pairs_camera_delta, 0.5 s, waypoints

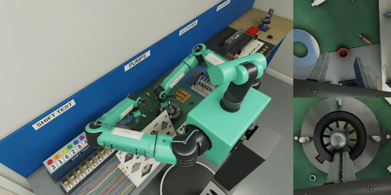R 147 85 1472, 26 59 77, 16 76 -63, 3. L -78 147 1351, 2 64 77, 40 70 -59, 45. Base. Camera 1273, -2 -64 -77

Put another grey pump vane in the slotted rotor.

R: position x=+2 y=+9 z=+10 rotation rx=-0.8 ry=-5.0 rz=+3.8 grip=-3 | L: position x=+0 y=+0 z=+0 | base forward=+0 left=+0 turn_left=+0.0
